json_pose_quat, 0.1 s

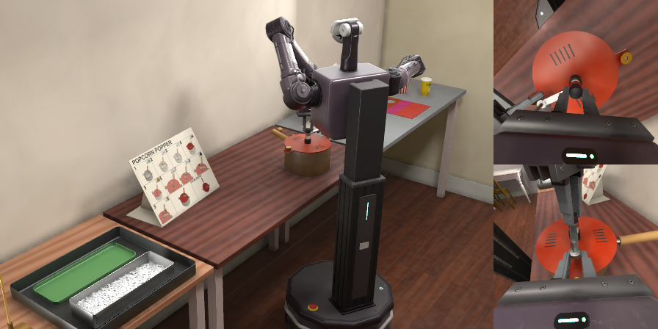R 341 -53 945, -25 83 -49, 96 29 0, 21. L 316 33 980, 0 0 -100, 25 97 0, 24. Base. Camera -2175 1415 2146, 83 -36 -43, -39 -92 0
{"right": {"position": [0.341, -0.053, 0.945], "rotation": [0.404, -0.516, -0.693, -0.301], "gripper": 0.021}, "left": {"position": [0.316, 0.033, 0.980], "rotation": [0.001, 0.124, 0.992, 0.001], "gripper": 0.024}, "base": [0.000, 0.000, 0.000]}

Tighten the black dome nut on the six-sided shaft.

{"right": {"position": [0.342, -0.052, 0.945], "rotation": [0.404, -0.517, -0.692, -0.301], "gripper": 0.000}, "left": {"position": [0.316, 0.033, 0.979], "rotation": [0.000, 0.124, 0.992, 0.002], "gripper": 0.036}}
